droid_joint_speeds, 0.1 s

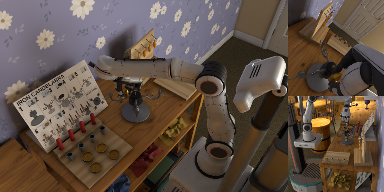R joints -22 11 93 -69 112 80, 555 69 207, 0 2 -100, -2 -100 -2, 10, tips 22 45 176, 22 87 178, 10 64 89, -14 61 79, -31 59 72. Torso joints 381. Base. Camera -103 727 1154, 44 -53 -72, -76 -65 1

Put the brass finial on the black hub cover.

[0.42, -0.05, 0.15, 0.09, -0.24, 0.04, 1.00, 0.000, 0.000, 0.000, 0.000, 0.000, 0.000, 0.000, 0.000, 0.000, 0.000, 0.000, 0.000, 0.000, 0.000, 0.000, 0.000, 0.000, 0.000, 0.00]
